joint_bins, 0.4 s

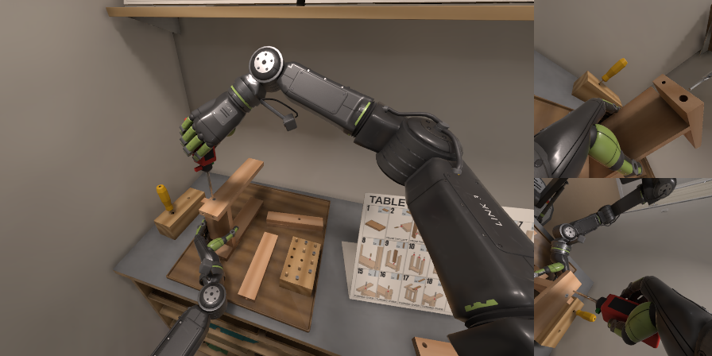R joints 98 21 -77 67 126 -71 -108, 567 27 381, 52 45 -73, -73 68 -10, 34, tips 23 24 124, 21 75 126, 3 71 126, -13 67 122, -27 67 109. L joints 14 7 -43 82 101 41 4, 579 24 100, 80 -60 2, -60 -80 -1, 87, tips 15 5 124, 20 -103 125, 4 -89 127, -13 -93 123, -30 -96 107. Torso joints 453. Base. Head -13 38. Camera 108 -20 635, 77 -17 -61, -22 -98 0

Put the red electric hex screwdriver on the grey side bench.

133 132 129 126 132 111 131 53 126 128 128 128 128 128 128 128 128 128 126 128 128 128 128 128 128 128 128 128 128 128 189 127 128 128 128 128 128 128 128 128 128 128 128 128 128 128 128 128 128 128 128 128
